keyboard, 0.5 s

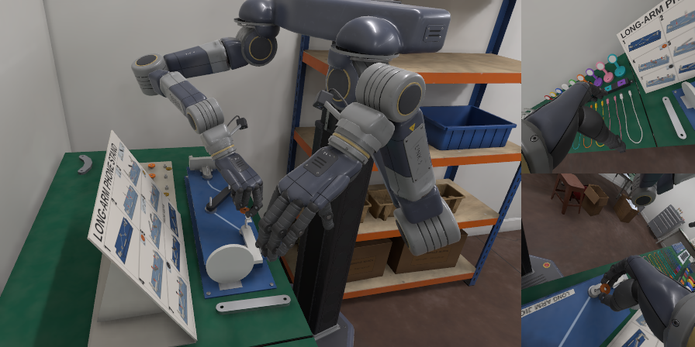R -5 494 753, 0 100 1, 81 0 -59, 16, tips 15 30 124, 24 60 126, 6 62 125, -10 42 56, -22 42 51. L 76 334 451, 0 100 0, 87 0 50, 96, tips 15 12 123, 21 -106 124, 4 -106 125, -13 -107 122, -28 -104 102. Base. Camera 613, 3 47 88, 100 -6 0

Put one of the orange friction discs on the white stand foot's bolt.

R> d3 f3 s3 q1 x15
